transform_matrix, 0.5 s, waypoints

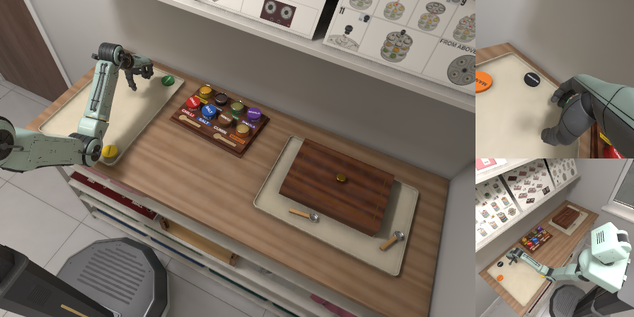R 723 88 70, -1 0 -100, 100 -5 -1, 65, tips 19 14 149, 31 98 150, 8 98 149, -13 48 79. Base. Camera -111 -641 1075, 53 17 -83, 38 -92 5
matrix: 0.054 0.998 -0.012 0.723 0.999 -0.054 -0.002 0.088 -0.003 -0.012 -1.000 0.070; gripper: 0.065; thumb: 0.019 0.014 0.149; index: 0.031 0.098 0.150; middle: 0.008 0.098 0.149; ring: -0.013 0.048 0.079
base: 0.000 0.000 0.000

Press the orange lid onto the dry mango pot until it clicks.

matrix: -0.023 1.000 -0.002 0.724 1.000 0.023 0.004 0.275 0.004 -0.002 -1.000 0.054; thumb: 0.020 0.014 0.149
